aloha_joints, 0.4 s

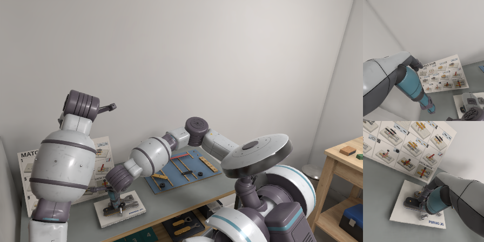R joints 144 -5 -97 93 75 -101 124, 663 270 70, 1 2 -100, 88 -48 0, 0, tips 21 49 153, 34 68 155, 9 65 153. L joints 145 68 -54 106 82 -96 38, 659 397 449, 24 -8 -97, -97 -4 -24, 119, tips 22 14 152, 30 -130 154, 6 -130 154. Torso joints 270. Base. Camera -164 690 884, 64 -65 -40, -70 -71 3
[2.526, 1.184, -0.946, 1.845, 1.429, -1.682, 0.665, 1.00, 0.022, 0.014, 0.152, 0.030, -0.130, 0.154, 0.006, -0.130, 0.154, 2.510, -0.084, -1.698, 1.625, 1.316, -1.762, 2.160, 0.00, 0.021, 0.049, 0.153, 0.034, 0.068, 0.155, 0.009, 0.065, 0.153, 0.270, 0.000, 0.000, 0.000]

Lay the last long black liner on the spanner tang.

[2.526, 1.184, -0.946, 1.845, 1.429, -1.682, 0.665, 1.00, 0.022, 0.014, 0.152, 0.030, -0.130, 0.154, 0.006, -0.130, 0.154, 2.506, -0.084, -1.701, 1.626, 1.313, -1.761, 2.162, 0.00, 0.022, 0.055, 0.151, 0.033, 0.064, 0.154, 0.009, 0.065, 0.153, 0.270, 0.000, 0.000, 0.000]
